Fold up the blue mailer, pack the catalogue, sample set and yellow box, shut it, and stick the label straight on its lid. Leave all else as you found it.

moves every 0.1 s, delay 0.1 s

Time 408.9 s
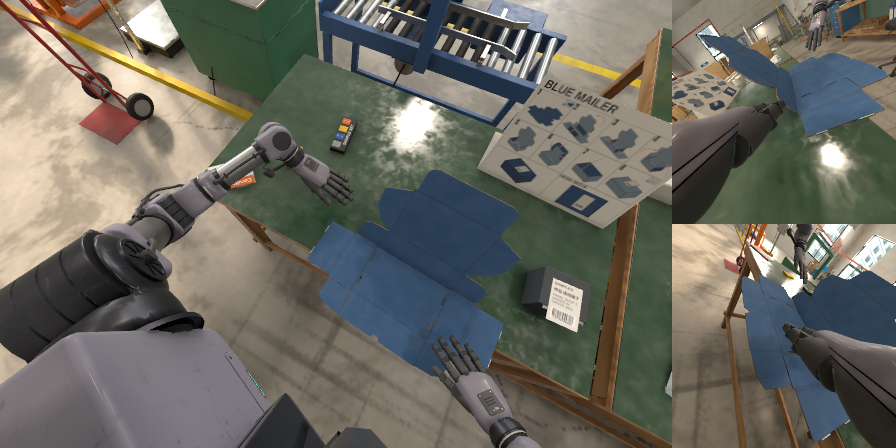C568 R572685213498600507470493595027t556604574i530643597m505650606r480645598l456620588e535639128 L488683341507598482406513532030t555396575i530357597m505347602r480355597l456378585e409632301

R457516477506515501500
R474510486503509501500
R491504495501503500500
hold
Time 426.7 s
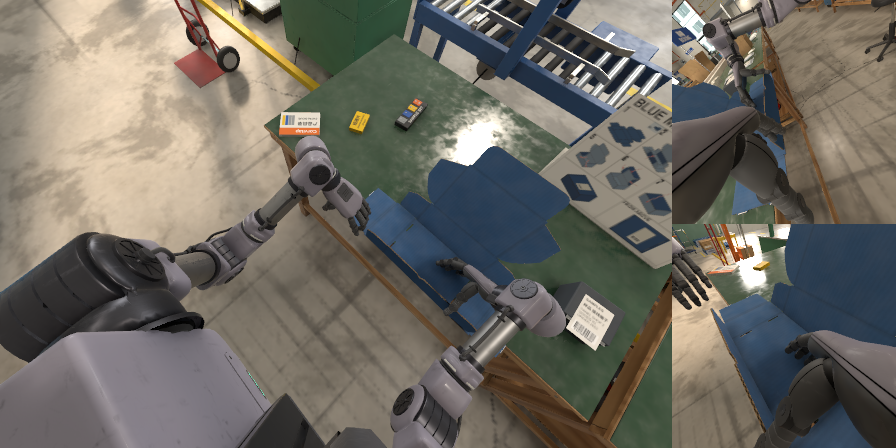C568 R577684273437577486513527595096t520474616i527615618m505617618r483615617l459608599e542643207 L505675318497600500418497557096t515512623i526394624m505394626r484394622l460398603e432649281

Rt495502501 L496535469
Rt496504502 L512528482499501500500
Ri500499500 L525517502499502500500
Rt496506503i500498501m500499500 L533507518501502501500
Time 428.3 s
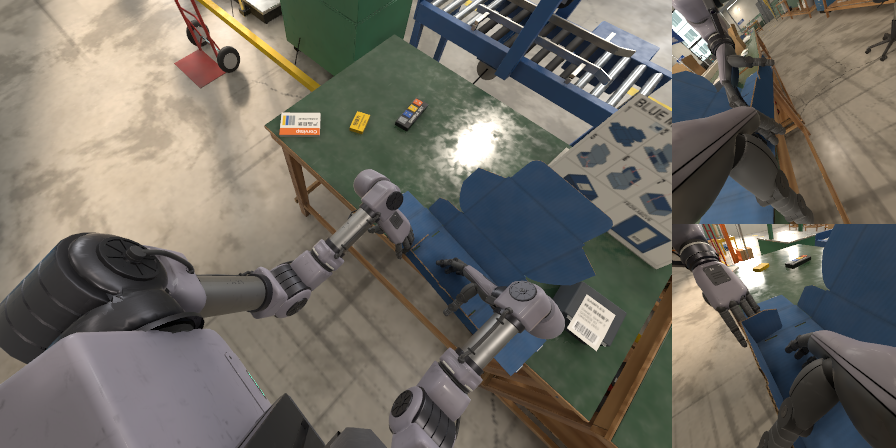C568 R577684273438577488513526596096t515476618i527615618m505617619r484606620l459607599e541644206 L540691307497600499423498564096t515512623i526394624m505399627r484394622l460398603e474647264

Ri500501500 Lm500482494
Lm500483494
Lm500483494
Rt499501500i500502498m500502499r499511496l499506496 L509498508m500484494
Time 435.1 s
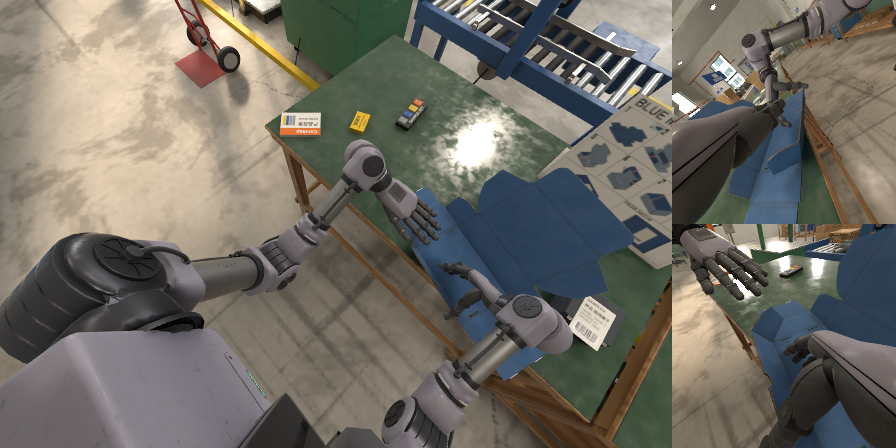C568 R575677269438579499524520595096t515475617i526610622m505609624r484609620l460605601e537648199 L545668314522597488426524562030t555396574i530356597m505347602r480355597l456381589e467647278

R500495482513517494500i499490502r501492501l502493504
R501495482513517493500i499492500m500494500r501490501
R501495482513518493500m500494501r501490500
R500496483513518493500i500496500m500493501r500495500l501497501
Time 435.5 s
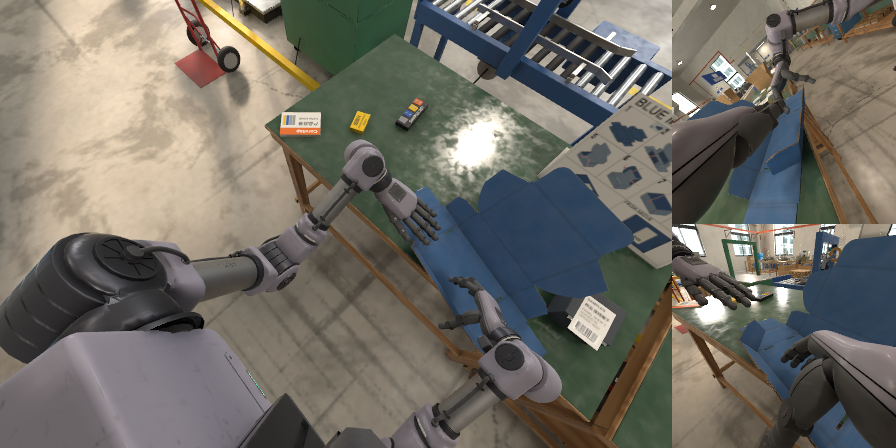C568 R576675263450582529548498588096t515475617i525596626m505599625r484600622l462595607e525653181 L545668313522597488426525562030t555396574i530356597m505347602r480355597l456381589e467647278

R499496483513517493500i500495500m500495500r500495500l501496502
R500496483514517493500i499493500m500494500r501494500l501496502
R500496483514518492500i499492500m500493500r501491500l501494502
R500497484513518492500m500494500r501490500l502492501
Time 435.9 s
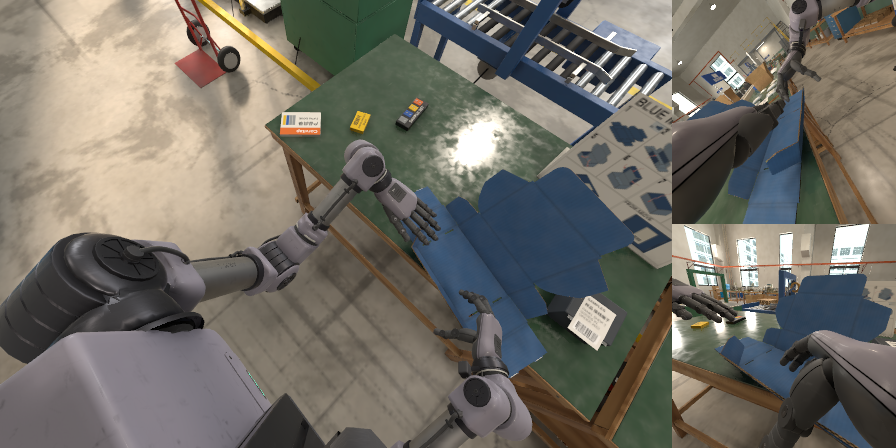C568 R577672257470577556568477569096t515475617i524590625m505591625r485591622l463591608e511653165 L545668313522597488426524562030t555396574i530356597m505347602r480355597l456381589e467647278

R500502488512517493500i499494500m500493500r501489500l502491500
R502508493511515494500i499492500m500492500r501490500l502493499
R504515502507509496500i499490500m500490500r500495500
R505520510i499490500m500489500r500495500l501495499
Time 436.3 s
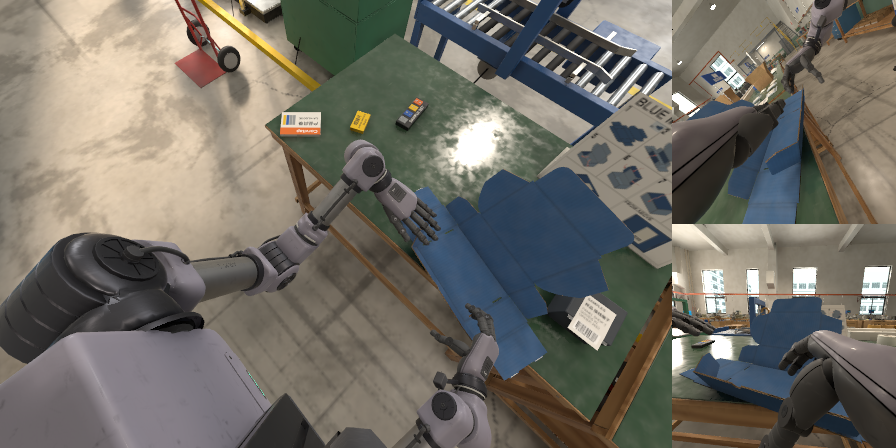C568 R579673252494567574579458545091t515475617i524581626m505582625r486578622l465578610e496650159 L544668313522597488426524562030t555396574i530356597m505347602r480355597l456381589e467647278

R506521514i499495500m500489500r500495500
R505520512i499495500m500495500r500495500l501495500
R502513507i499494500m500495500r500495500l501495500
Rm500494500r500495500l501495500
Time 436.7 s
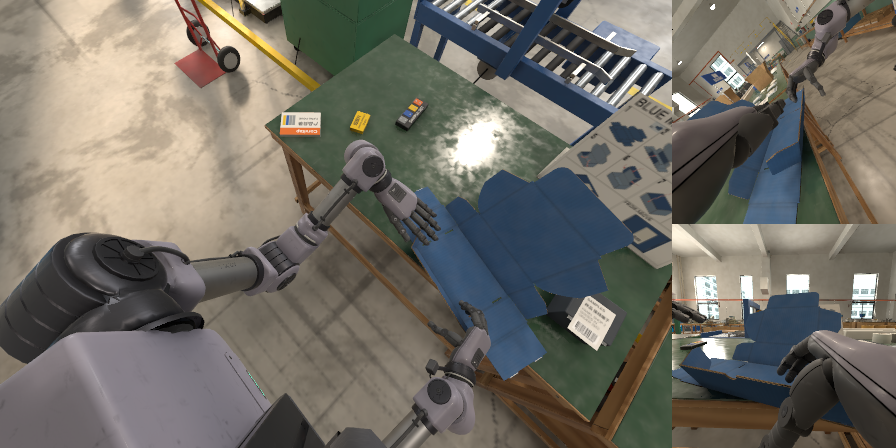C568 R581682257497566575580456542080t515475617i523572626m505570626r487572622l466573609e498651164 L545668313522597488426524562030t555396574i530356597m505347602r480355597l456381589e467647278

Ri499494500r500495500l501495500
Ri499494500m500494500r500495500l501495500
Ri499494500m500494500r500495500l501495500
Ri499494500m500494500r500495500l501495500
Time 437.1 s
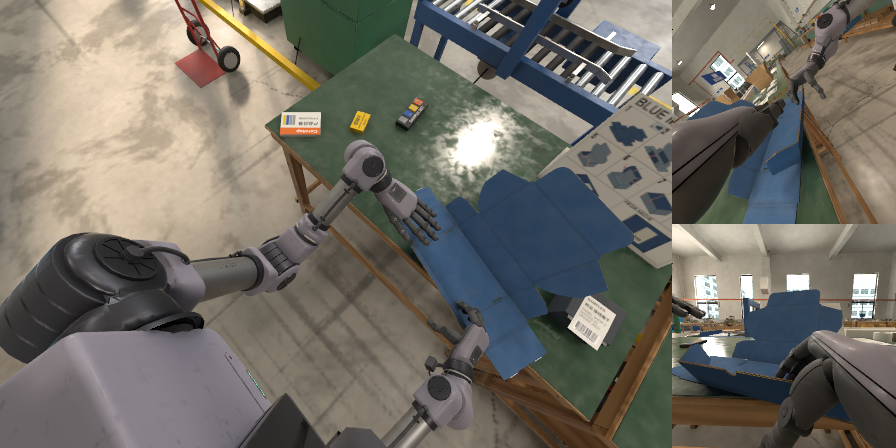C568 R581683258497566575580456542073t515475617i522564626m505563626r488566622l468567609e498651164 L545668313522597488426524562030t555396574i530356597m505347602r480355597l456381589e467647278

Ri499494500m500494500r500495500l501495500
Ri499494500m500494500r500495500l501495500
Ri499493500m500494500r500495500l501495500
Rt500504502i500497499m500498499r501494500l501494500
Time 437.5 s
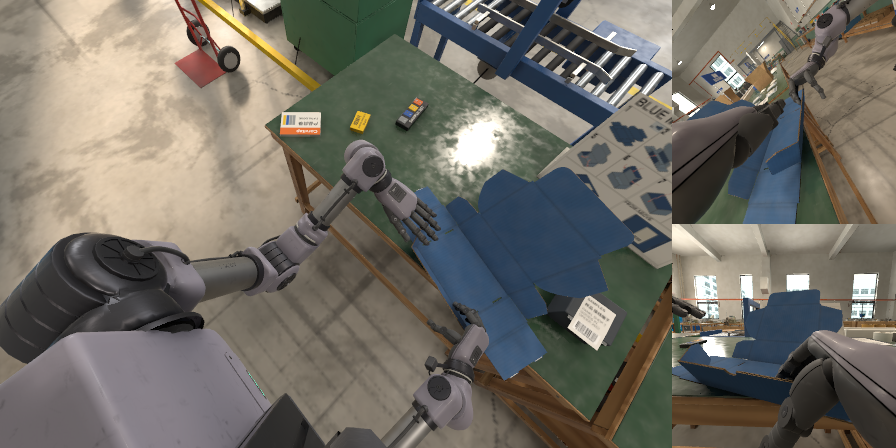C568 R581683257497566575580456542065t515475617i521556626m505556626r488560622l469560609e498651164 L545668313522597488426524562030t555396574i530356597m505347602r480355597l456381589e467647278

Rt500516506i499491496m500496498r501493500l501493500
Rt500503501i500498500m500498500r500498500l500498500
Rt500501500i500500501r500497500l501497500
Rt500500501
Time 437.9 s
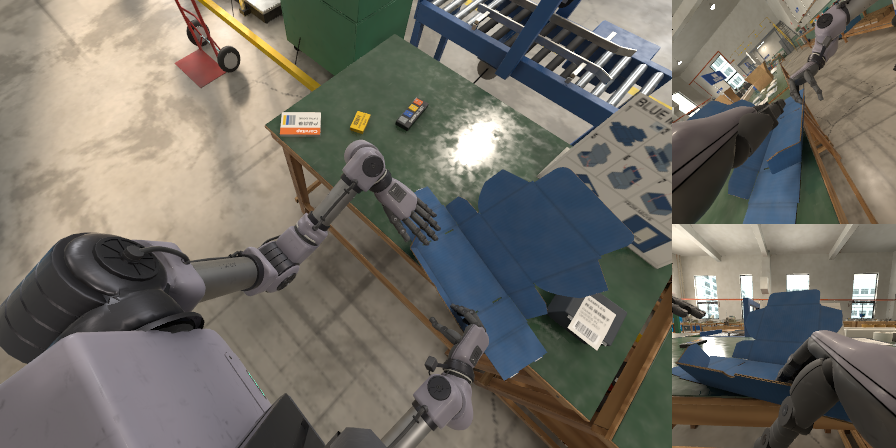C568 R581683258497566575580456542050t515485621i521549624m505551625r489553622l471554609e498651164 L545668313522597488426524562030t555396574i530356597m505347602r480355597l456381589e467647278

Rt500504503
Rt500506503
Rt500507503
Rt500506502
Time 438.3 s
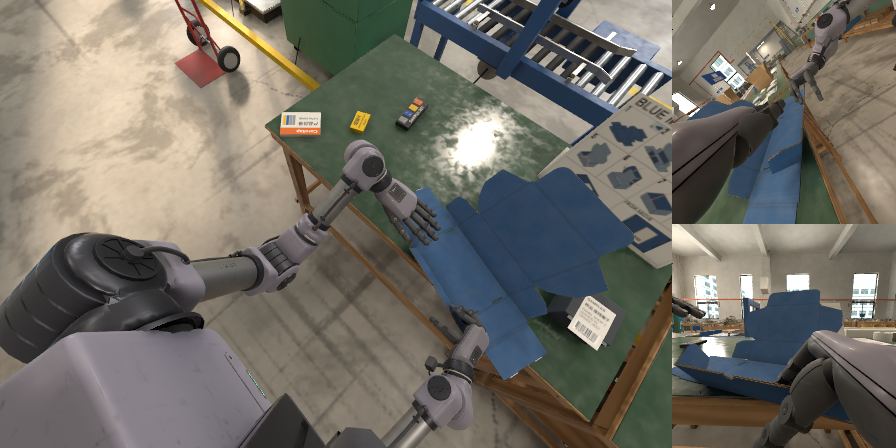C568 R581683258497566575580456542049t515484622i520547625m505551626r489551622l471552610e498651164 L545668313522597488426524562030t555396574i530356597m505347602r480355597l456381589e467647278

Rt500505502
Rt500506501
Rt500505501
Rt500505500
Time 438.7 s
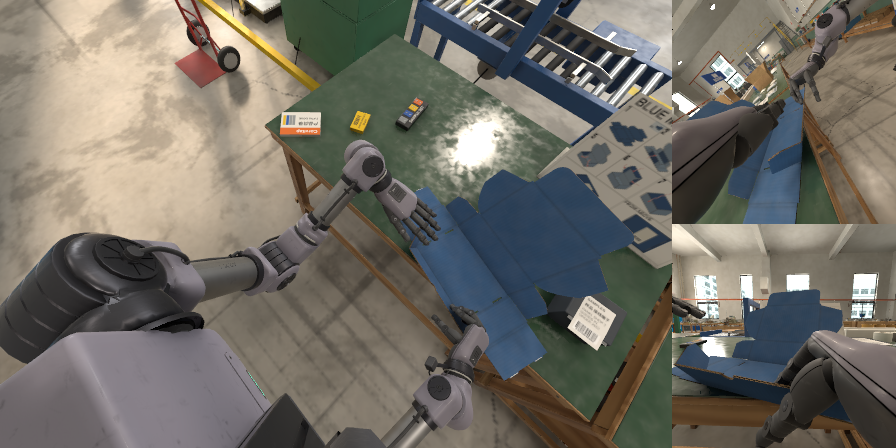C568 R581683258497566575580456542042t515492624i520547625m505551626r489551622l471552609e498651164 L545668313522597488426524562030t555396574i530356597m505347602r480355597l456381589e467647278

hold
Rt500503500
Rt500503500
hold
hold
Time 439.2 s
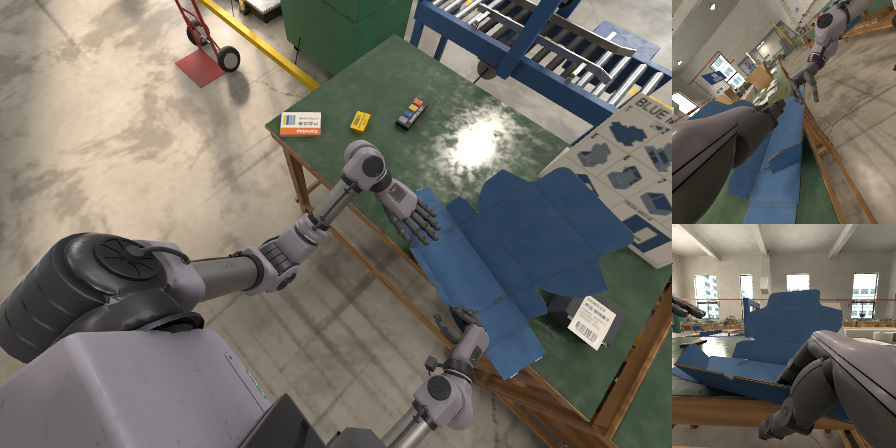C568 R581683258497566575580456542034t515500625i520547625m505551626r489551622l471552609e498651164 L545668313522597488426524562030t555396574i530356597m505347602r480355597l456381589e467647278

Rt500502500
Rt500502500
Rt500502500
Rt500503500
Rt500505500
Rt500508500
Rt500510500
Rt500511500
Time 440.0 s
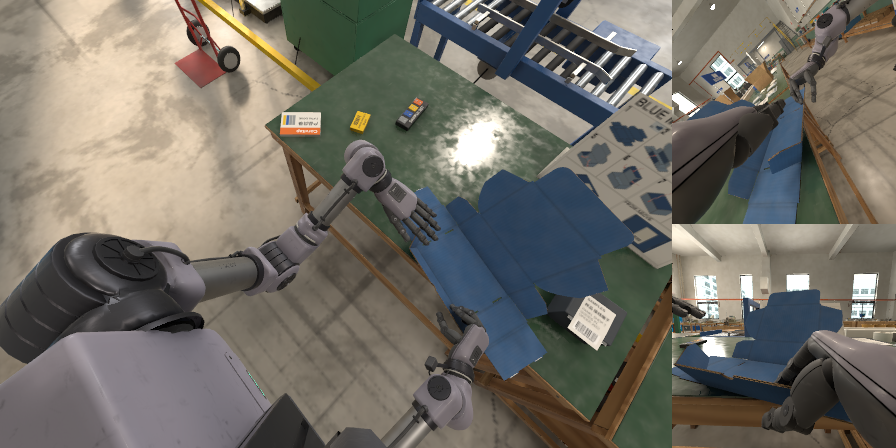C568 R581683258497566575580456542025t515509625i520547625m505551626r489551622l471552609e498651164 L545668313522597488426524562030t555396574i530356597m505347602r480355597l456381589e467647278

Rt499511500
Rt500511500
Rt500511500
Rt500511500
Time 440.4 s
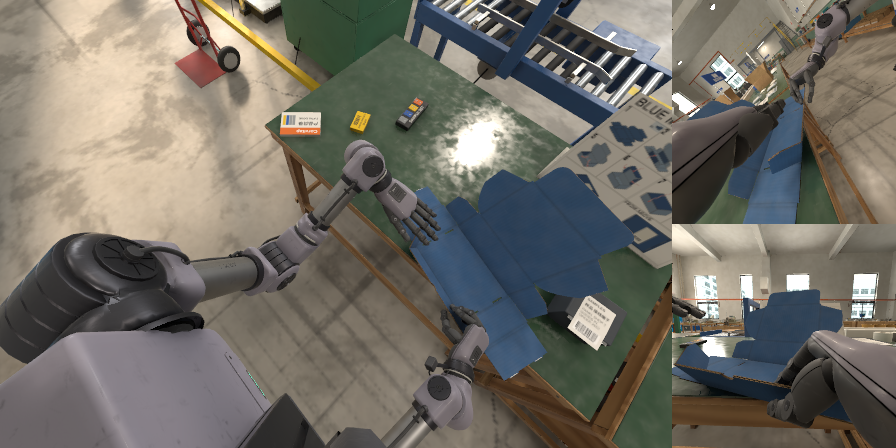C568 R581683258497566575580456542011t515522625i520547625m505551626r489551622l471552609e498651164 L545668313522597488426524562030t555396574i530356597m505347602r480355597l456381589e467647278

Rt500511500
Rt500510500
hold
Rt501517494i499491496m500495498r500496500l501497500
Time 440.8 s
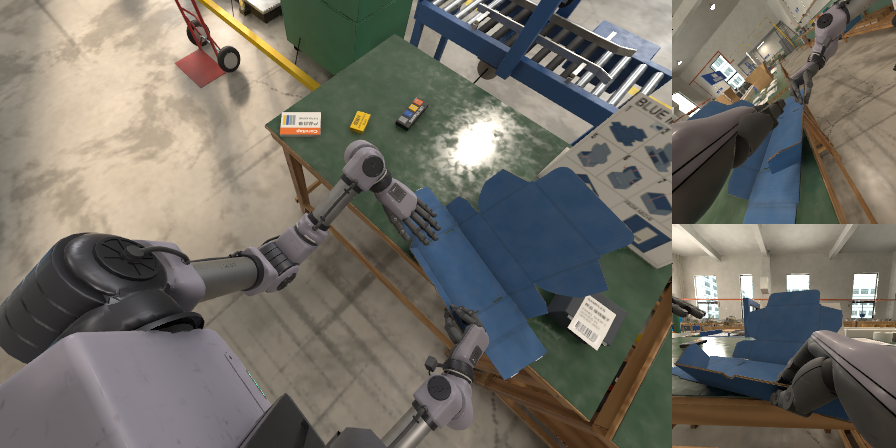C568 R581683257497566575580456542001t515533626i520548625m505551626r489551622l471552609e498651164 L545668313522597488426524562030t555396574i530356597m505347602r480355597l456381589e467647278

Rt503530487i499483492m500491496r500495498
Rt505538479i498478488m500489494r501492496
Rt506539479i498480489l500496499
R501500501t506539480m500490495l500496499
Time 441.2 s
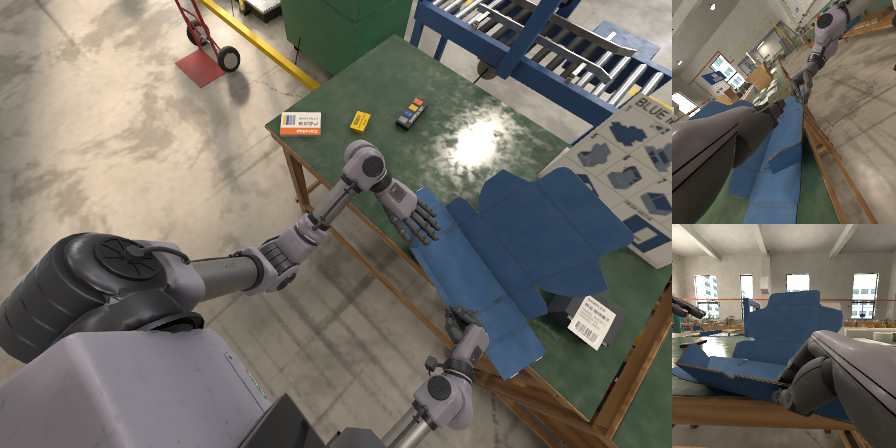C568 R581683258497566575580456542000t514535624i520546624m505548625r489549622l471550610e498651164 L545668313522597488426524562030t555396574i530356597m505347602r480355597l456381589e467647278

R501500502r500495497l500497499
R501500501l500498499
hold
R500501500500501500500
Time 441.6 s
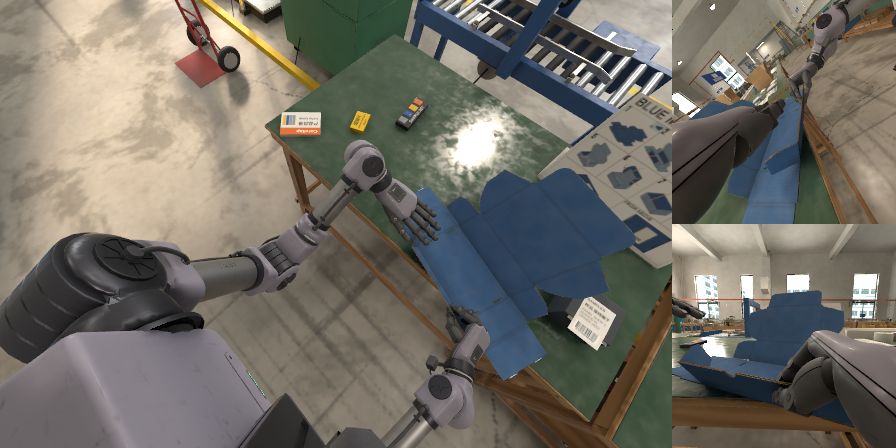C568 R581682258497566575579456542000t514535624i520546624m505548625r489549621l472548609e499651165 L545668313522597488426524562030t555396574i530356597m505347602r480355597l456381589e467647278

hold
R497501501500499500500t507539479i498479488r500496498l499498499
R488501503500493500500l499498499
R479500506500489500500l499499500
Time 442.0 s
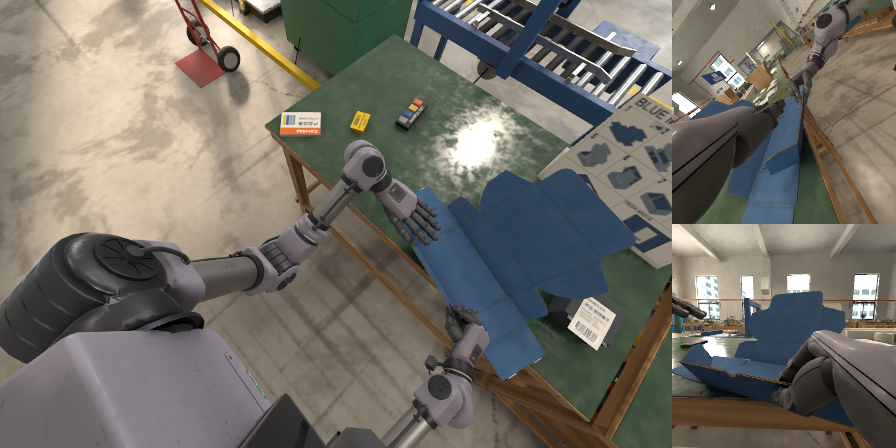C568 R580683258495566575579456543000t514536624i520547624m505548625r489549621l472548609e499651165 L545668313522597488426524562030t555396574i530356597m505347602r480355597l456381589e467647278

R476500507500487500500
R475500507500486501500t506538480i498477487r500499500
R477500506500486501500
R480500505500488500500l500499499
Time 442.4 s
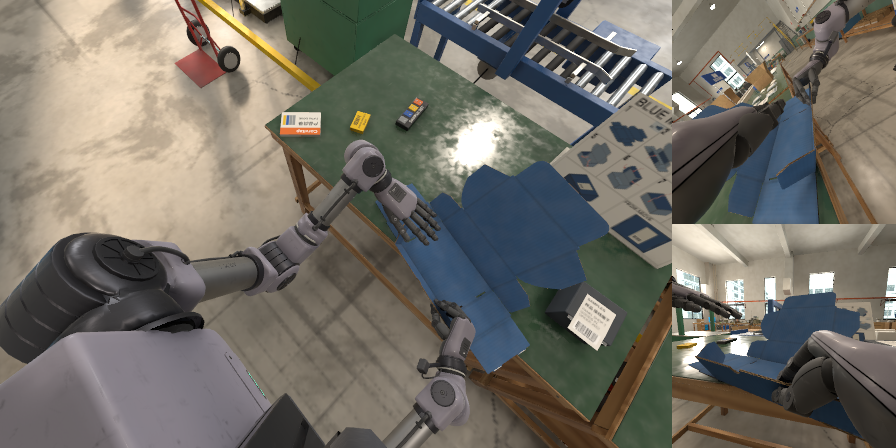C568 R569683261481566573569456558000t515536624i520548625m505548625r489548621l472548609e498651163 L545668313522597488426524562030t555396574i530356597m505347602r480355597l456381589e467647278

R488500503500493500500
hold
Rr500498499l499501500
hold
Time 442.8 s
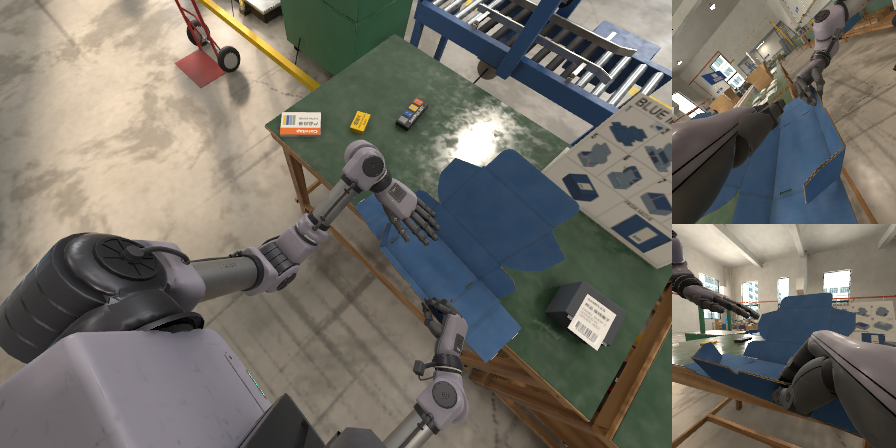C568 R565682262475566571564456563000t515536624i520548625m505548625r489548621l472547608e499651163 L545668313522597488426524562030t555396574i530356597m505347602r480355597l456381589e467647278

hold
R501501501500492501500
R503501502500487501500i498476487l499501500
R504500501500490500500
hold
